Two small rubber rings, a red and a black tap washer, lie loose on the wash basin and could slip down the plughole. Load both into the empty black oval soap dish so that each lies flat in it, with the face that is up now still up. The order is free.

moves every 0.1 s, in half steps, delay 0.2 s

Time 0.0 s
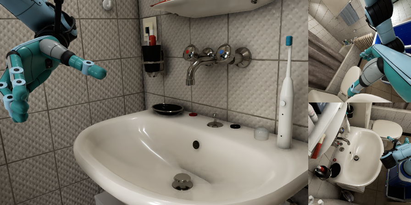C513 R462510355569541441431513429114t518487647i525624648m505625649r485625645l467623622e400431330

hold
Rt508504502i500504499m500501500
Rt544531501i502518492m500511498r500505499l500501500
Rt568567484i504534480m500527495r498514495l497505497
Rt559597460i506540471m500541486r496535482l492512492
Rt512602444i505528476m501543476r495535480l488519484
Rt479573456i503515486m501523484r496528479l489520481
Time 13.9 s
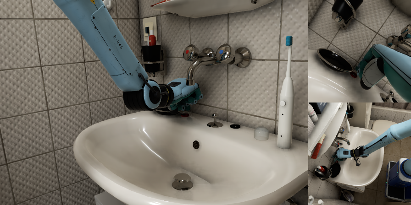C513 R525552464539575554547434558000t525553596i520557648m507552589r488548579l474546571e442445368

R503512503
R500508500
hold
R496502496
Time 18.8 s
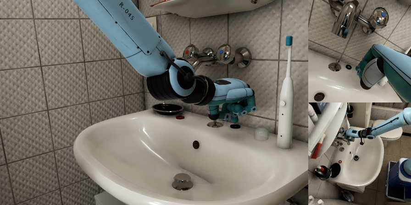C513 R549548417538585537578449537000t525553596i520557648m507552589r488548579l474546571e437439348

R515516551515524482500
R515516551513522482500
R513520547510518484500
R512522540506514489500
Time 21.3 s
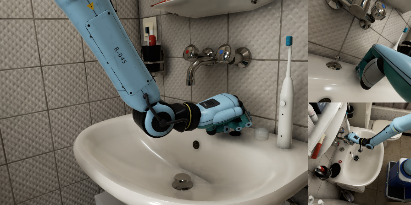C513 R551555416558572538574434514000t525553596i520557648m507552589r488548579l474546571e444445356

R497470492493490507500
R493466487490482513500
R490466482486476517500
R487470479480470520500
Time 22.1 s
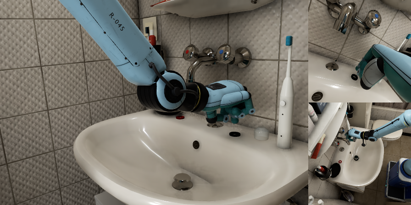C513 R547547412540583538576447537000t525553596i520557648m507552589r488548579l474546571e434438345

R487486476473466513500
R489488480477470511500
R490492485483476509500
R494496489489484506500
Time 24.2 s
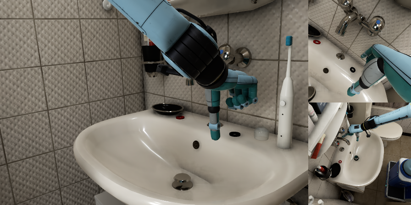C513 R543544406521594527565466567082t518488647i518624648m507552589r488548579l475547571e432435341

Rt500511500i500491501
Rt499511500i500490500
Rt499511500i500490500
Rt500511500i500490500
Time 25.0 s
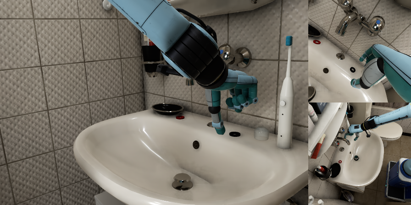C513 R543544406521594527565466567043t518515648i518600649m507552589r488548579l475547571e432435341

Rt500509500i500489500
Rt500509500i500489500
Rt500505500
Rt501505499i501493499m500500499r500500499l500500499
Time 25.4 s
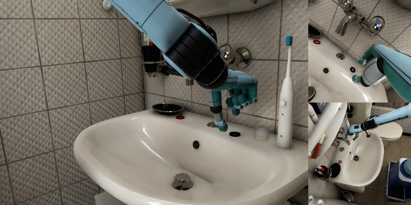C513 R543544406521594527565466567025t518527648i518587649m507552589r488548579l475547571e432435341

Rt500499500i499499500r500500499l500499500
Rt500502500i499497500r500500501l500499500
Rt500505499i500495499r500500499l501500500
Rt501518495i502483495m500500497r500501497l501501497
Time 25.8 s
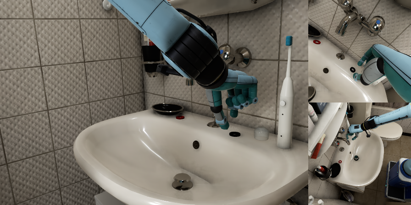C513 R543544406521594527565466567017t518531648i518580649m507552588r488548578l475546571e432435341

Rt500501500i500499500m500500501r500501500l500501500
Rt500502500i500498500m500500501r500500501l500501500
Rt499491503i498508503m500500502l500500502
Ri499504501
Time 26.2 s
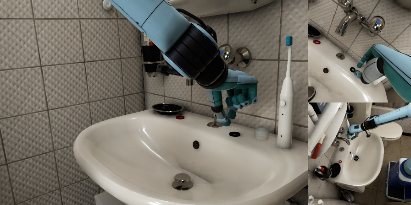C513 R543544406521594527565466567004t518540646i519572648m507552587r488548577l475547570e432435341

R501500504494498503500
R504500507487496504500
R510502513480494509500
R513502515476494510500
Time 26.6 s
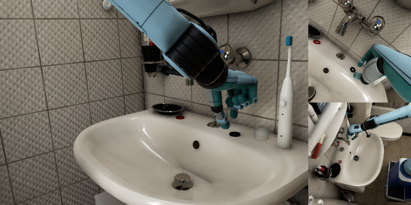C513 R543544406520594526565467568013t517534648i518577649m507552588r488548578l475547571e432435341

R513502515475494509500
R511500514476494507500
R511500511480494506500
R509502508483496506500
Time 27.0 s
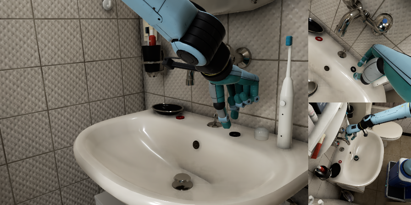C513 R544545408514598514564480574013t517534648i518577649m507552588r488548578l475547571e435435344

R506502506
hold
R501498501
hold
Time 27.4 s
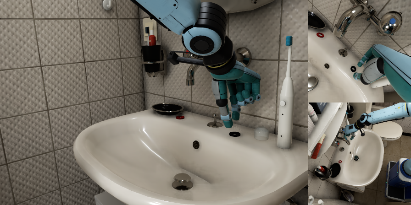C513 R546545409511599506563488577013t517534648i518577649m507552588r488548578l475547571e437436345

hold
R507504507497498506500
R514512514493498513500
R520526520490500518500
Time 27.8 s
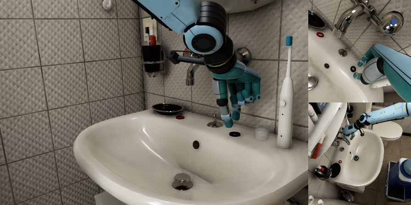C513 R546545409511599505563489577013t517534648i518577649m507552588r488548578l475547571e437436345

R521536521489500520500
R516540515492500514500
R510538510494500509500
R503530506
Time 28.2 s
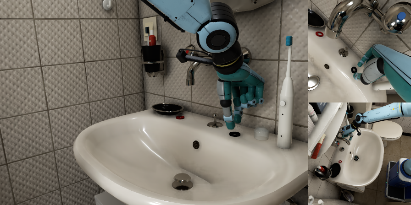C513 R548549412501600500563499578013t517534648i518577649m507552588r488548578l475547571e445440349

R500524503
hold
R500508500
hold
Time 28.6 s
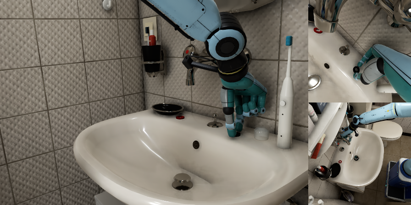C513 R549554413499600499563502578013t517534648i518577649m507552588r488548578l475547571e448441351

hold
R499502499i499502501
R499500499
Rt501503500i500501501
R500500500t500506500i500497500
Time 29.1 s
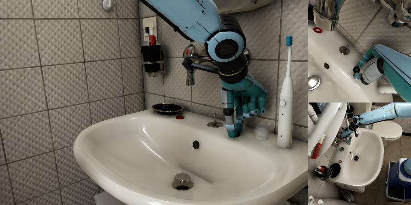C513 R549554413499600499563501578013t517534648i518577649m507552588r488548578l475547571e448441351

Ri500494500
Rt500505500i500494500
Rt500505500i501494500
Rt500505500i500499500
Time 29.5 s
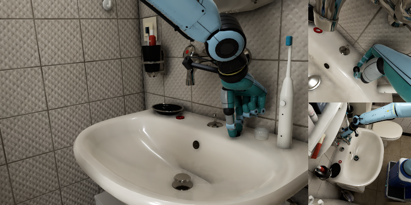C513 R549554413499600499563502578006t518539648i518574650m507552588r488548578l475547571e448441351

Rt500506499i500500499
Rt500507499
hold
Rt500505500
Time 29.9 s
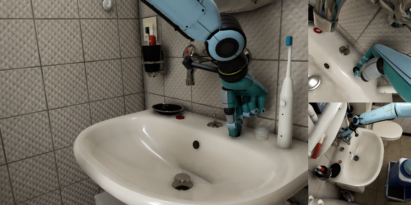C513 R549554413499600499563502578002t518542648i518572650m507552588r488548578l475547571e448441351

Rt500505500
Rt500505500
Rt501504498i501496499m500500499l500500499
Rt501507497i501492498m500500496r500500496l500500497
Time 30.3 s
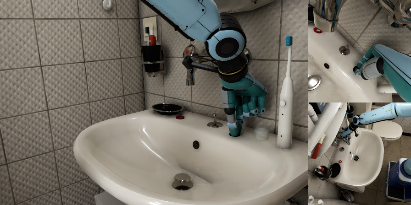C513 R549554413499600499563502578000t518547649i518573649m507552588r488548578l475547571e448441351

R500502500t501507497i501492498l501500497
R500496500m500500496l501501497
R499488499501500499500m500500496r500500497l501501497
R496472499504500493500m500500496r500500497
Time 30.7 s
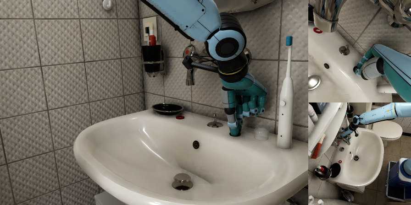C513 R549554413499600499563502578000t518547648i519570649m507552585r488548575l475547568e448441351

R493462496507500487500m500500496r500500497l500500497
R493468496t501505499i501496499m500500496r500501497l500500497
Rm500500498l500501499
Rm500500501r499501500
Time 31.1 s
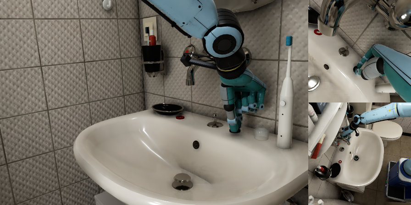C513 R548550413503600501563497578000t518548648i519570649m508552580r489548571l475548565e443439349

Ri500496499l500500501
R500498500
hold
hold
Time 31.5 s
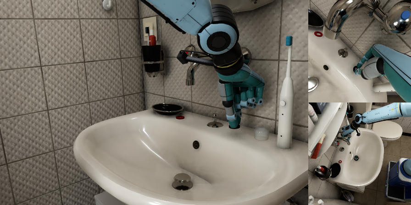C513 R548548412505600502563496578000t518548648i519571649m508552580r488549571l474548564e443438349

R480494492504500496500
R456488482507500493500
R426482469511502486500
R405478465514502483500
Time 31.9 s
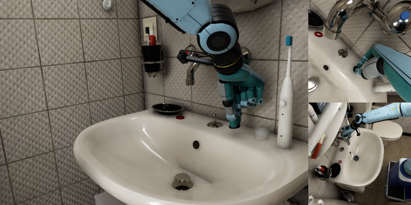C513 R547548412505600503563494578000t518548648i519571649m508552580r488549571l474548564e440437347

R385478465517502480500
R373480473517502480500
R366486488518502481500
R366490508517500483500
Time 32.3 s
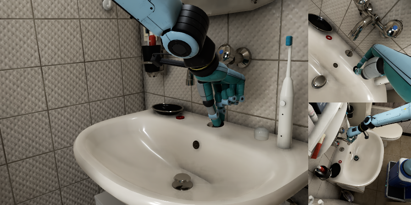C513 R532544407516598511562481576000t518548648i519571649m508552580r488549571l474548564e421432339

R377500536514500486500e411496465
R390506563513498490500
R410512588510496496500i501495499r500500501
R429512607507494499500t501505498r500501500
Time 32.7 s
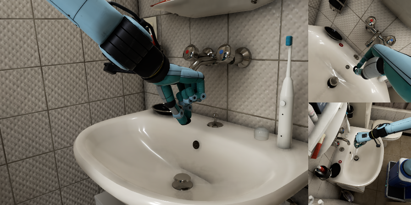C513 R511542410525595520560468573000t518548648i519571649m508552580r488549571l474548564e404431333

R450510619504492504500t501506498i501494498m500500499r500501499
R467508630503490506500t501507498i501493498m500500498r500501498l501500499
R485504634503490508500r500501498l501501498
R497500637503488508500m500500498r500501498
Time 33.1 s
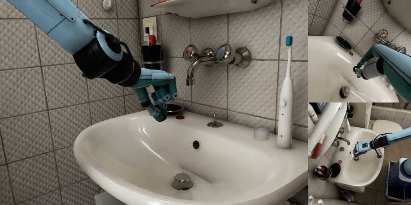C513 R499544427525594524558465574000t518548648i519571649m508552580r488550571l474548564e406433336

R511498637503488511500
R519496637502488513500
R525496631500488514500
R529498624500488514500
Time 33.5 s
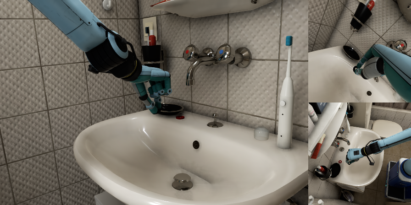C513 R498544450519595526555468578000t518548648i519571649m508553578r488550569l475549563e416434348

R529500610500490511500
R528504595501490510500
R523508573501492507500
R519512552500494506500
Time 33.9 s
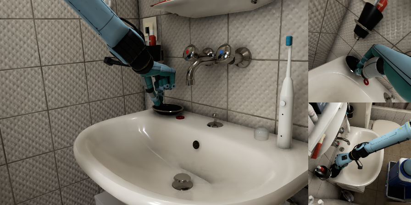C513 R502544470510596526552473581000t518548648i519571649m508553578r488550569l475549563e427436361

R512510531
R507506516t500505498i500495498
R503502506501500501500t500504499i500496499m500500501r500500501l500499501
R501500501m500500502r500499502l500499502
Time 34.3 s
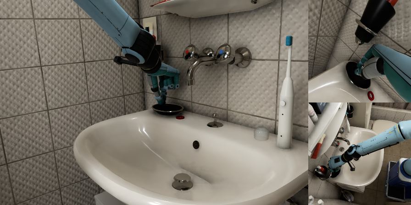C513 R504546478506596526550475583000t518548648i519571649m508553578r488550569l475549563e431439367

hold
Rm500500502r500499502
R500502500
R503510503497500503500
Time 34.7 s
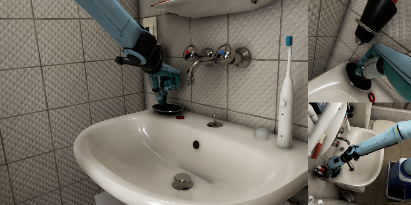C513 R504547479506596526550474583000t517548648i519571649m508552579r488549571l474548564e431439367

R506518503493500504500
R507522504493500504500
R506522503494500503500
R504520501
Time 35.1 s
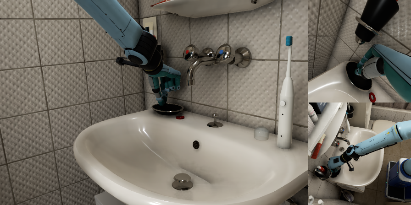C513 R505548479504597524550477583000t517548648i519571649m508552580r488549572l474548565e433440369

R501516501
hold
R500504500t501503499m500500501l501500501
Rt500498499i500499499m500500503r500500502l501500502
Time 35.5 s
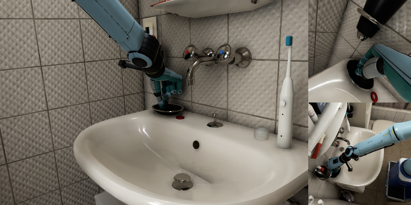C513 R505552479503597522550479584000t517548648i519571649m508552580r488549572l474548565e434441370

Rt501491500i500503500m500498505r500501504l500500502
Rt500489500i499505500m500499505r500500504l500500502
Rm499499504l500500502
Rm499500503r500500502l500500502
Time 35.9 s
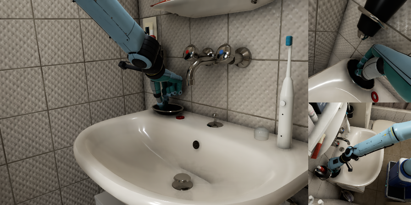C513 R505552479503597523550479584000t518543648i519572649m508551584r488549574l474548567e434441370

Rm500501502r500500502l500500502
Rm500501501r500499502
hold
Rl501499501
hold
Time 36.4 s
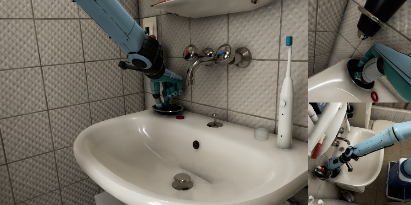C513 R505552479503597523550479584009t518537648i518575649m507552588r488548578l475547570e434441370

hold
R500488497500502500500l500499501
R500476494500504500500t500498500i500501500
R500466486501510499500t500497500i500503500
R500464477503516497500
R501468470504522496500
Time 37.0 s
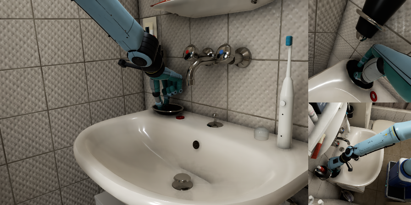C513 R506549478504597523552479583011t517535648i518576649m507552588r488548578l474546571e433440369

R503474466504526496500
R501484462501528496500
R501492459500530497500e466502469
R503498455500532497500e464512468
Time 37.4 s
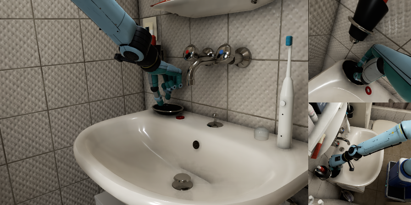C513 R506544473509597524563476574013t517534648i518578649m507552588r488548578l474546571e427437364

R505502452499534499500e466518466
R507506445494540500500
R511508443492542503500
R514506446490538507500
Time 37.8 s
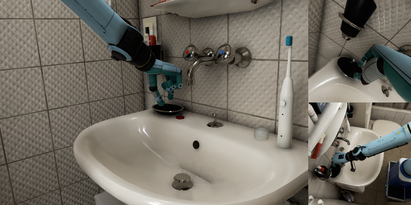C513 R507544465514597521575476561013t517534648i518578649m507552588r488548578l474546571e422439359

R517504455490532510500
R518504465489524511500
R514504474490516510500
hold
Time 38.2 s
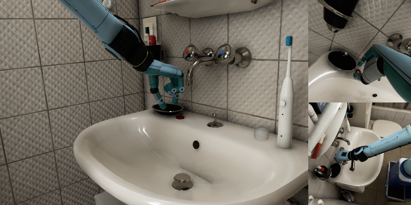C513 R510545457513598514587482546013t517534648i518578649m507552588r488548578l474546571e421437358

hold
R501500499
hold
hold
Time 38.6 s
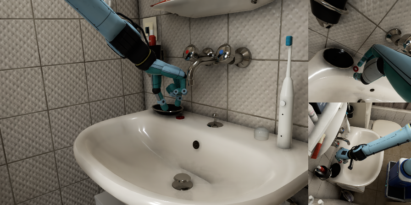C513 R511545455510599511589486543013t517534648i518578649m507552588r488548578l474546571e422437358

R516506504494500506500
R530516510490502510500
R538526512489500514500
R538532512487500516500
R530532510487500513500
